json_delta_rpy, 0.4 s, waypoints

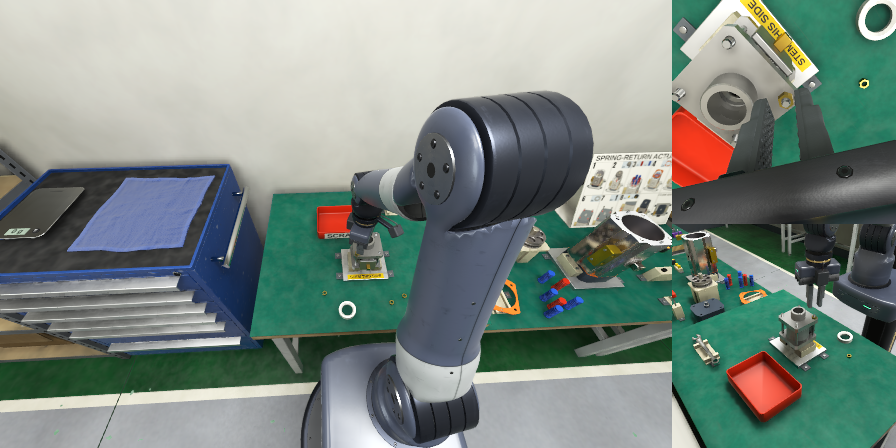R 416 54 173, 0 -1 -100, -91 42 0, 19. Base. Head -3 50. Camera 18 150 753, 64 -3 -77, -5 -100 0

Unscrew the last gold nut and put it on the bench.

{"arm": {"position": {"x": 6.5, "y": 9.7, "z": -32.0}, "rotation": {"roll": 0.6, "pitch": 0.1, "yaw": -6.1}, "grip": 0.00}, "base": {"forward": 0.4, "left": -0.2, "turn_left": 0.0}, "head": {"pan": 0.1, "tilt": -0.1}}
